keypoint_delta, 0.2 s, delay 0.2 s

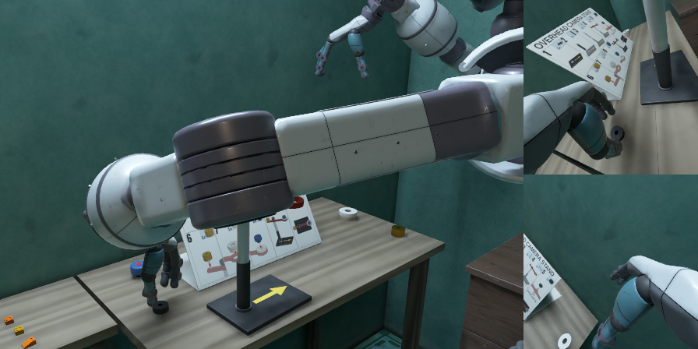R 244 159 1511, 0 100 0, -86 0 51, 119, tips 21 -14 152, 34 130 154, 9 130 155. L -214 567 946, 1 100 0, -27 0 -96, 58, tips 21 -19 153, 34 -97 155, 9 -97 154. Camera 627, 0 31 95, 100 -1 0

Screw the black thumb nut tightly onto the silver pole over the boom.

R500500500t500500500i500500500m499500500 L497517500500500496502500504t500500500i500500500
